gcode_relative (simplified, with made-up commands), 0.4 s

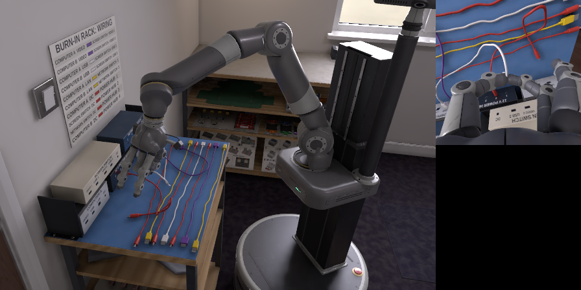R 656 -41 99, 16 -1 -99, 75 66 11, 0, tips 0 -12 158, 30 94 176, 0 7 160, -30 95 176. Base. Camera 811 856 756, -34 -78 -52, -92 38 3

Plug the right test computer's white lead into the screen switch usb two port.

G91 G1 X-63.1 Y-67.6 Z16.8 A1.2 B0.7 C-14.1 S0.1
